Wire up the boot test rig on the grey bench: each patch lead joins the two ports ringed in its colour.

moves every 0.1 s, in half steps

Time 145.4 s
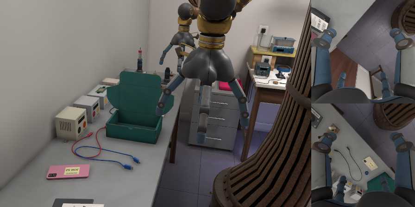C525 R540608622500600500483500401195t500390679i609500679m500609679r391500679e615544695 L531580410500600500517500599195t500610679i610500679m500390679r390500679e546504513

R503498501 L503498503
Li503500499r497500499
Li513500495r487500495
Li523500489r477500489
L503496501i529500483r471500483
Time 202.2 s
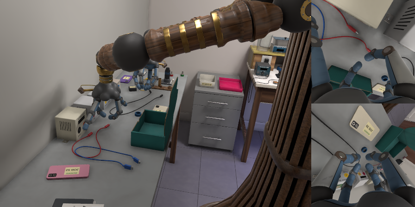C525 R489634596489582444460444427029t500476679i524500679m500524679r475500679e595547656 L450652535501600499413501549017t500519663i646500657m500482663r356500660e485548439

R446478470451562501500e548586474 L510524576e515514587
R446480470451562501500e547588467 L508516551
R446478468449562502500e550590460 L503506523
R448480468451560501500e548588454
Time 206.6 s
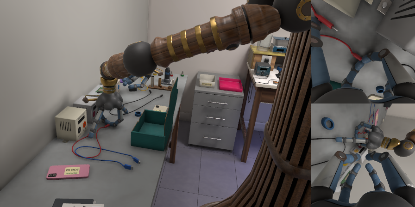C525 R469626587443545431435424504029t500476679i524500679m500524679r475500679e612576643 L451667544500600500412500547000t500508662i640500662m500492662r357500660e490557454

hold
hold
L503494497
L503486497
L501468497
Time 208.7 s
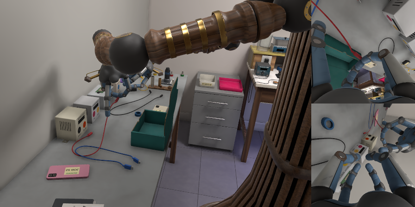C525 R469626587443545431435424504029t500476679i524500679m500524679r475500679e613576643 L464624539522595521405516526000t500507662i632500668m500492662r368500668e484546426

R502496473496496500500 L539404475520476470500e512512430
R499492446489490500500 L539416469522472465500t500490491i497500502m500516486r503500502e521530426
R497488415483482501500 L536434457526466459500e537554413
R496486391478476500500 L532452448531462455500t500489491i498500502m500517485e557576403
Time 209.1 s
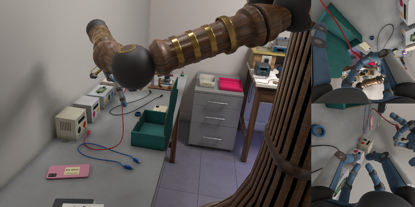C525 R469625576448539424435424505029t500476679i524500679m500524679r475500679e608580640 L473606533537583543407536510000t500507662i629500670m500492662r371500671e489552407

R495484383477476501500 L527470441534460451500t500489490i498500501m500518484r502500501e579598402
R497486384477476501500 L522484439537456448500e601614408
R497486384477476501500 L512500441537454448500t500488489i498500501m500519482r503500501
R496486387478476500500e431534453 L500510444537454448500i498500501m500520482r503500501
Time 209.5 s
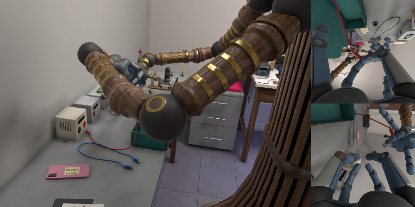C525 R468621550464524410434425506029t500476679i524500679m500524679r475500679e596589631 L477601521542552574426567495000t500507662i627500671m500492662r374500672e510575386

R492492393482482499500e432524457 L487524449537456448500
R488500403489488500500e444522458 L475536456537456448500t500487488i497500502m500521480r501500501
R489504427494494500500e458518467 L461548469537454448500
R492504449e474510478 L450558479536454450500t500486487i497500502m500522479r502500502
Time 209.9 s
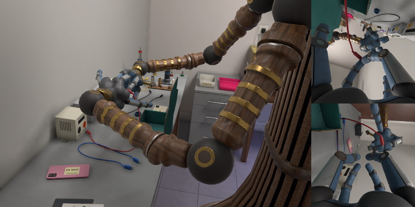C525 R466621528474516405433426506029t500476679i524500679m500524679r475500679e584594623 L470607512524513596460592497000t500507662i624500673m500492662r375500672e539600385

R495504478 L440568492534456451500t500485487i497500501m500523478r503500502
R500502494 L435572501533456454500
L445560503526464463500t500484486i498500501m500524477r503500501e545544568
R503498501 L462542503517476473500t500484485i498500501m500525475r503500501e525524544
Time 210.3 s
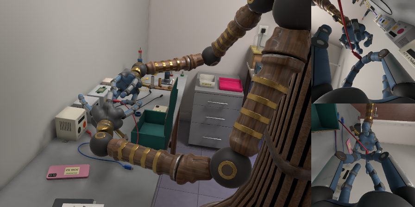C525 R465621526474515405433426507029t500476679i524500679m500524679r475500679e583595622 L456620512494486599492599513000t500507662i621500674m500492662r379500674e555614400

L480522500509486485500e510510524
L494508500t500483484i498500501m500526474r502500501
hold
L502500499500498500500t500483483i497500501m500527472r502500501
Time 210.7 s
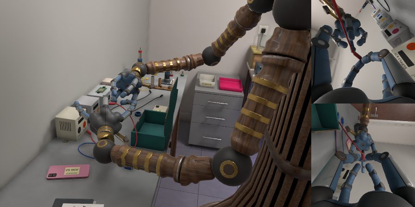C525 R465621526474515405433426506029t500476679i524500679m500524679r475500679e583594622 L453623512487482598497598517000t500507662i619500675m500492662r381500675e557615403

hold
Lt500482483i497500501r502500501
hold
hold
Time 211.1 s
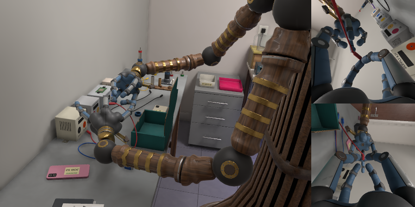C525 R465621526474515405433426507029t500476679i524500679m500524679r475500679e583594622 L453624512486482597497598517000t500507662i616500676m500492662r383500676e557616404

R493500483
R484504468501498502500
R484506457
R486506456500498500500e467500483
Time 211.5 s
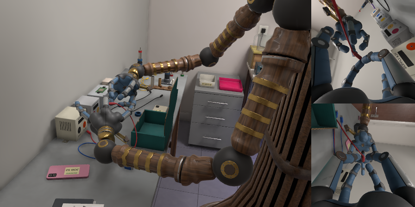C525 R462622520475515404434425506029t500476679i524500679m500524679r475500679e578595619 L453624512486482597497598517000t500507662i616500676m500492662r383500677e557616404

R492504466
R495502478
hold
R503498497
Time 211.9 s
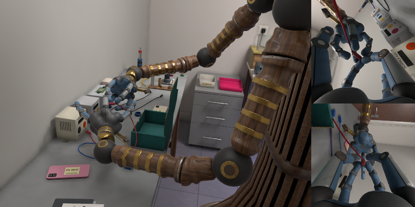C525 R460623515475515404434425505029t500476679i524500679m500524679r476500679e575595617 L453624512486482597497598517000t500507662i616500676m500492662r383500677e557616404

hold
hold
Rt500503500i497500500m500497500r503500500
Rt500505500i495500500m500495500r506500500
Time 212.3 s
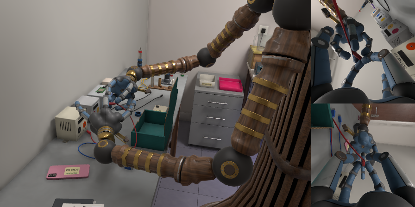C525 R460623515475515404434425505028t500476679i524500679m500523679r476500679e575595617 L453624512486482597497598517000t500507662i616500676m500492662r383500677e557616404

Ri494500500m500495500
Rt500505500i494500500m500494500r506500500
Rt500505500i494500500m500497500r506500500
Rt500505500i494500499m500500499r501500499
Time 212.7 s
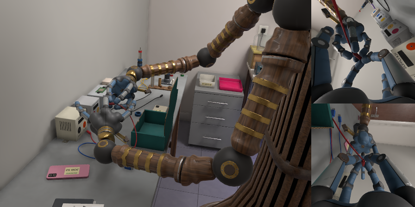C525 R460623515475515404434425505017t500482679i517500680m500519680r482500680e575595617 L453624512486482597497598517000t500507662i616500676m500492662r383500677e557616404

Rt500505500i496500499m500500499
Rt500506500i499500499
Rt500511493i482500489m500482490r519500490
Rt500520486i468499479m500468480r533500480
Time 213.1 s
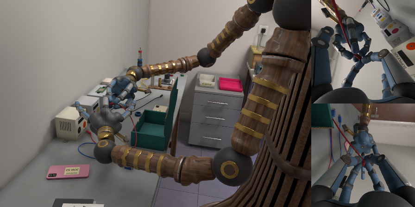C525 R461623515475515404434425505013t500486680i516501679m500519679r483500678e575595617 L453624512486482597498598517000t500507662i616500676m500492662r383500677e557616403

Rt500522484i465499476m500465477r535500478
Rr533501478
Rt500523484i464499474m499465476r534502476
Rt500522485i465499475m499467477r533502477
L504498498500502500500
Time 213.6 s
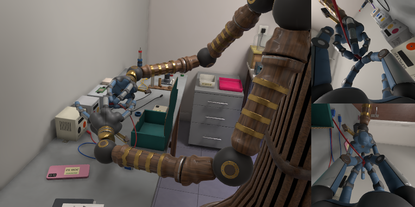C525 R460623515475515404434425506010t500487678i515501679m502516678r487498678e575596617 L453624512485482597498598517000t500507662i616500676m500492663r383500677e558616404

Rt500525483i461499471m498463473r536502473
Rt500521486i466499477m498469479r531502479 Lt500487488m500522479r501500500
L502498499t500495496m500508494
Rt500524484i463499473m498465475r535502475 Lt500501500m500499500r499500500
Rt500523484r534502475 Lr499500500
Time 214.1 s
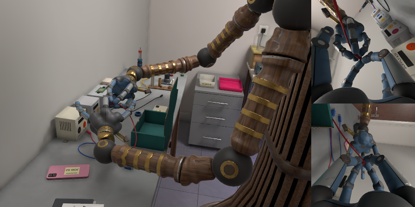C525 R460623515475515404434425506009t500487678i515501679m501516678r487498678e575596617 L453624512486482597498598517000t500507662i616500676m500492663r384500677e557615403

Rt500521486i466499476m499469478r531502478 Lt500502500m500498500
Lt500503500m500497500
Lt500507500i505500498m500494500r495500497
Lt500511500i515500492m500491500r484500491
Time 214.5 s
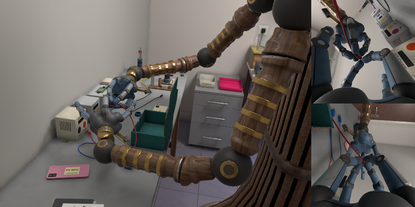C525 R460623515475515404434425505009t500487678i515501679m501516678r487498678e575596617 L453624512486482597498598517002t500511662i617500676m500489662r382500676e557615403

Lt500508500i517500491r480500489
Lt500504501i516500490r480500487
Lt500500501i514500490r486500490
Li513500490r491500493
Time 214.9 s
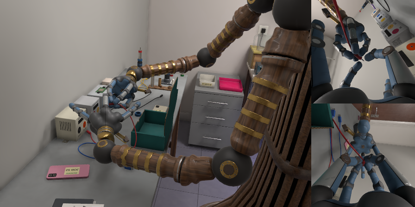C525 R460623515475515404434425505009t500487678i515501679m501516678r487498678e575595617 L453624512486482597498598517017t500519663i636500665m500482662r360500663e557615403

L503498497r495500495
L505500485
L504502474i502500498r497500498
L493502468
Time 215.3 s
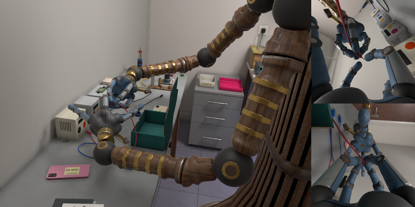C525 R460623515475515404434425505009t500487678i515501679m501516678r487498678e575595617 L453624509486482597498598517017t500518663i645500658m500482663r358500661e558616403

L484502472
L486502482r498500498
L495500493
hold
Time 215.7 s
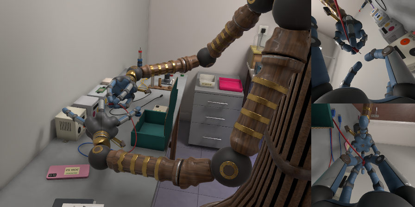C525 R460623515475515404434425505009t500487678i515501679m501516678r487498678e575595617 L450625505486482597498598517017t500518663i646500657m500482663r354500657e556615402

L502498499
hold
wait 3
L504498500
hold
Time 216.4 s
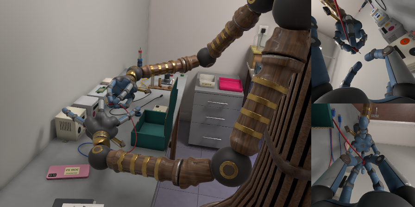C525 R460623515475515404434425505009t500487678i515501679m501516678r487498678e575595617 L450625505486482597498598517017t500518663i646500657m500482663r354500657e556615402

hold
hold
L505504470498500501500e502496484
L508508440495504504500
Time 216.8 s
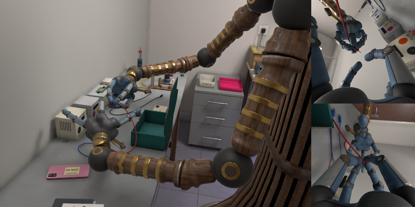C525 R460623515475515404434425505009t500487678i515501679m501516678r487498678e575596617 L450626501486483598497599516017t500518663i646500657m500482663r354500657e556614401

L503504419485516517500
R501496497502500499500 L494498414474530530500
R497488493511496495500 L485492417466536538500
R495478487520490492500 L483490427463538541500
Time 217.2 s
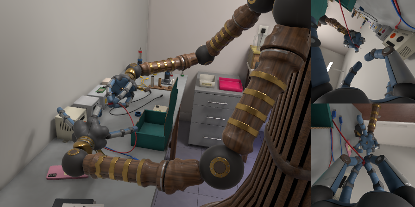C525 R460622514478521405432427500009t500487678i515501679m501516678r487498678e573593619 L449626483509503600476597499017t500518663i646500657m500482663r354500657e544605388

R492460480534486488500t500522485i465499475m499467477r532502477e413410541 L483488429461540542500e393404445
R488444470550482484500t500521486i466499476m499469478r531502478e387390530 L485486426459542543500e399398451
R485434463557488485500t500522485i465499475m499467477r533502476e381386510 L486486426459542543500e412402461
R486434460559498491500t500525482i461499470m499463472r537502472e389392494 L487488427461542542500e425408471
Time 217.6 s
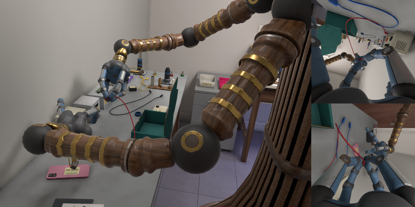C525 R457611507491556418426441468009t500487678i514501679m501516678r487498678e552571626 L446625467532538587444581485017t500518663i646500657m500482663r354500657e525585377

R487434462558508500500t500526482i459499469m499462471r538502471e401394487 L488488429461540542500e437414474
R489436463553518508500t500526481i459499468r538502470e415396483 L490488435463538541500e451420477
R491438463546526516500t500529479i456498464m499458467r541503466e432422472 L491488437464536539500e462426477
R492440464535534527500t500526482i460498469m500462471r538503470e448448469 L491490437462538539500e469430478
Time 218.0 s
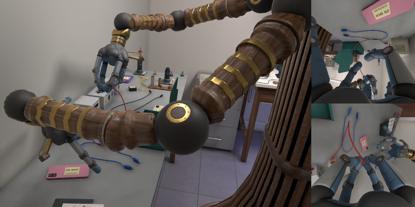C525 R453599500475581447424450458008t500488678i514502679m500515678r487497678e533550622 L443625451537570562418555487017t500518663i646500657m500482663r354500657e515567370

R490442465527538534500t500528479i457498465m500459467r542503466 L492490434461538542500e476432473
R490440465519532531500 L491490432459540543500
R491442463516522524500 L492490428458542545500
R490444465516512513500 L492490428458542545500
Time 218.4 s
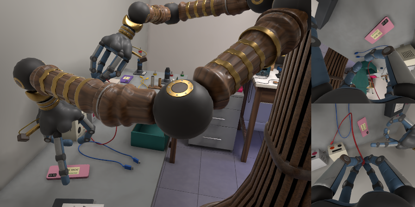C525 R450586492450580467428440465008t500488678i513503678m498515678r487496678e523540614 L440624433522594526403522504017t500518663i646500657m500482663r354500657e513553362

R491444467517504504500 L492492428458542545500e510444461
R491446469517502499500t500525483i462497471m502463473r537505472 L494492440466536538500e508452468
R491446469515502500500t500520487i468497477m502470479r531505478 L498494458477526527500e510468476
R492446471515502500500 L500496478486512514500
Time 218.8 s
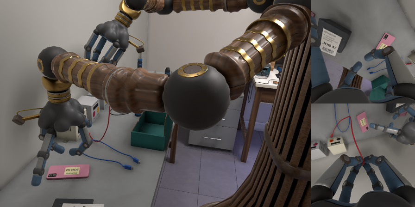C525 R447574485449583478427445459008t500487678i513503678m498515678r486495678e512528602 L438623420501600501403501525017t500518663i646500657m500482663r354500657e517543353

R493446473513500499500e469442446 L502496495493504505500
R493446477511500500500 L503498501
R493446483509502501500
R496446484506500500500
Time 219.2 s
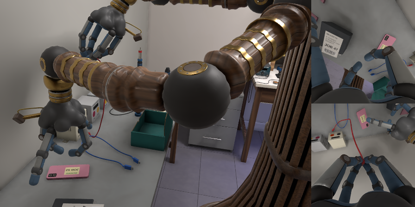C525 R445562480449585485427448456008t500487678i513503678m498515678r486495678e507516592 L437623420500600500403500526017t500518663i646500657m500482663r354500657e517542353

R495446489504500500500e490462472 Le494502507
R497448493e493462477
R498446494
R498448496
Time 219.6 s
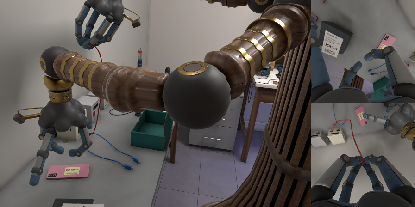C525 R443551478449585487427449455008t500487678i513503678m498515678r486495678e505508587 L438623420500600500403500526017t500518663i646500657m500482663r354500657e517542353

R497448497
R497458499
R500470500
R503482501
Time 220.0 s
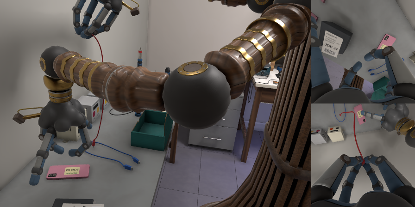C525 R442543477449585486427449455008t500487678i513503678m498515678r486495678e505504586 L438623420500600500403500526017t500518663i646500657m500482663r354500657e517542353

R503492501
hold
hold
R503498503
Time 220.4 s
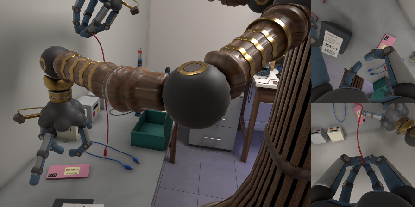C525 R442543477449585486427449455008t500487678i513503678m498515678r486495678e505503585 L438623420500600500403500526017t500518663i646500657m500482663r354500657e517542353

hold
hold
R505498507 L503498503
hold
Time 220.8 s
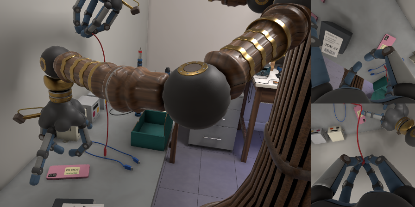C525 R443543478449585487427449455008t500487678i513503678m498515678r486495678e505503586 L438623420500600500403500526017t500518663i646500657m500482663r354500657e517542353

hold
hold
hold
R500486504
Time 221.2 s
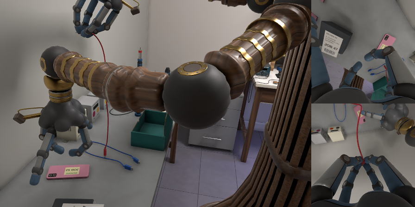C525 R443542478449585486427449455008t500487678i513503678m498515678r486495678e505503586 L438623420500600500403500526017t500518663i646500657m500482663r354500657e517543353

R496472506e500482494
R494454507e501470491
R493444509
R493446520
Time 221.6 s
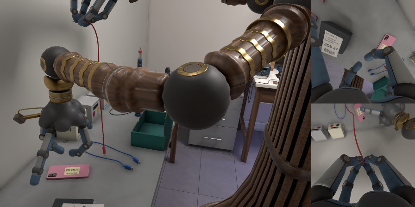C525 R440533479449585486427449455008t500487678i513503678m498515678r486495678e506498586 L438623420500600500403500526017t500518663i646500657m500482663r354500657e517543353

R494456533
R500476556
R506492578e523502560
R509500589
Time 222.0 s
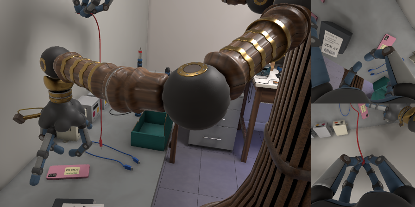C525 R440528493449585487427449455008t500487678i513503678m498515678r486495678e509496595 L438623420500600500403500526017t500518663i646500657m500482663r354500657e517543353

R510500591
R511502589
R510500587502500499500e536510565
R510502587
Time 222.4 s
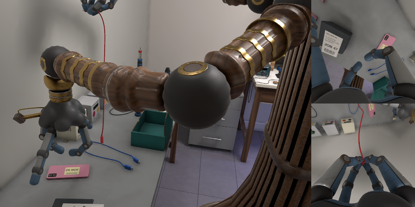C525 R442529512449585487427449454008t500487678i513503678m498515678r486495678e517499611 L438623420500600500403500526017t500518663i646500657m500482663r354500657e517543353

R508502588
R508502588
R509504585500502500500e543514556
R511516578499506498500
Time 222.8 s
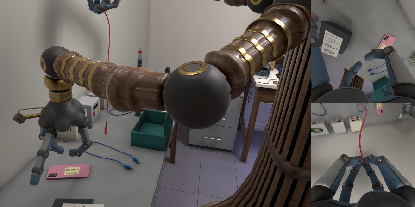C525 R443530531449585487427449455008t500487678i513503678m498515678r486495678e527503624 L438623420500600500403500526017t500518663i646500657m500482663r354500657e517543353

R511526569499508498500
R510538561497510499500
R510546556497512499500
R511552552498514501500e530534531
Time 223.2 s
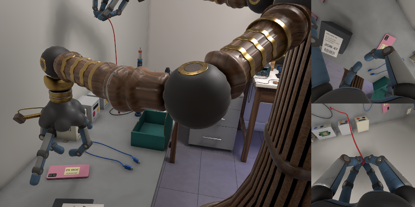C525 R445540544449585489423449462008t500487678i513503678m498515678r486495678e535511633 L438623420500600500403500526017t500518663i646500657m500482663r354500657e517543353

R512554549498516501500
R513552551497514499500
R514556555497512499500
R516558558497512499500
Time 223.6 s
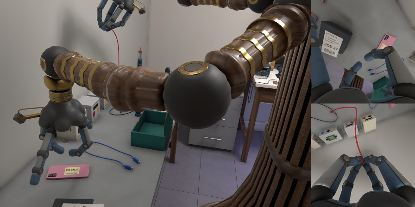C525 R447552555448585493419448472008t500487678i513503678m498515678r486495678e543519640 L438623420500600500403500526017t500518663i646500657m500482663r354500657e517543353

R517560562497512499500e547544530 L502498506
R518560564498510501500e552538531 L505500522
R518560564500510500500 L509504542500498500500
R519562566499510498500 L511508569
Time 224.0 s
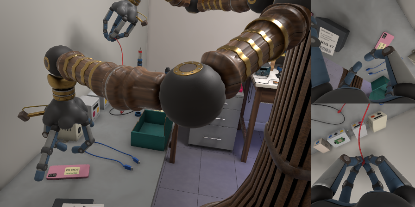C525 R451566569447585496417448479008t500487678i513503678m498515678r486495678e555529647 L439624426500600500403500525017t500518663i646500657m500482663r354500657e515544355

R518562564497510499500 L513510590
R517562567498510501500e555544518 L517512597500498500500e459514552
R519560566498510501500e554540516 L517512597e459512554
R518560564498510501500e553540513 L517512597e459516558
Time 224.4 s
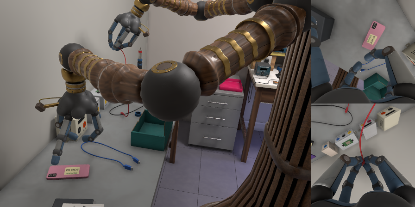C525 R454580584447585499416448486008t500487678i513503678m498515678r486495678e568539651 L442627448500600500403501524017t500518663i646500657m500482663r354500657e507547365

R517560562498510501500e551540509 L517512597e461518562
R517560562499510498500e551538507 L516512595501498502500e461516564
R519560561499510498500e547538504 L516512595
R517562562498510501500e549536503 L516512595502498499500
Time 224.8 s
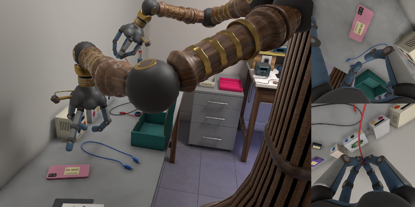C525 R458594598448585501415448493008t500487678i513503678m498515678r486495678e580547653 L445630469500600500403500523017t500518663i646500657m500482663r354500657e499550379

R516558560498508501500 L516512595
R514544548500506500500 L516514595500498500500
R512530530500506500500 L516514595
R506514515500504500500 L515512593501498502500
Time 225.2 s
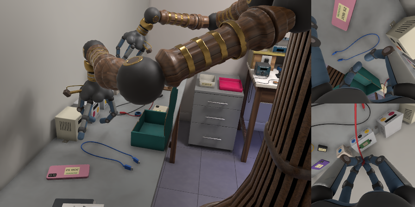C525 R460604608447585503415447498008t500487678i513503678m498515678r486495678e590553653 L448633491501600499402501521017t500518663i646500657m500482663r354500657e493553395

R504504505 L515512589e478506576
L513510568
L508504546
L506500524
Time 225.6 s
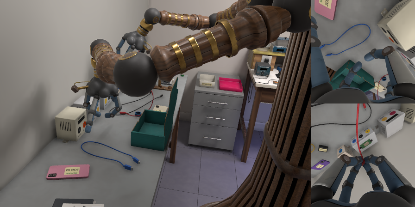C525 R460604609448585503415448498008t500487678i513503678m498515678r486495678e590554653 L450635505500600499402500521017t500518663i646500657m500482663r354500657e489554409

L503500507
hold
hold
R501498497
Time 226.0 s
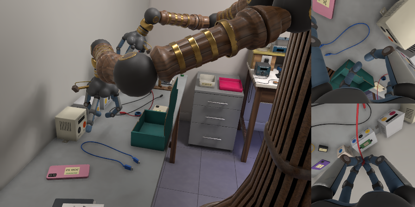C525 R460604608447585503415448498008t500487678i513503678m498515678r486495678e590554653 L450635506500600500402500521017t500518663i646500657m500482663r354500657e489555410

hold
hold
hold
R500498496
R501498491 L502498495
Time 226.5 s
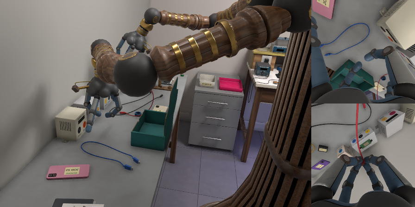C525 R460604608447585503415448498008t500487678i513503678m498515678r486495678e590554653 L450635506500600500402500521017t500518663i646500657m500482663r354500657e489555410

hold
L500500496
hold
hold
